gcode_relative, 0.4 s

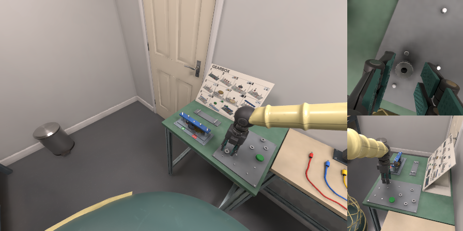R 593 64 45, 0 1 -100, 3 -100 -1, 38. Camera 115 51 641, 57 46 -69, 63 -78 0

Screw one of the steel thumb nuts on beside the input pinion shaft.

G91 G1 X-0.2 Y0.1 Z-1.7
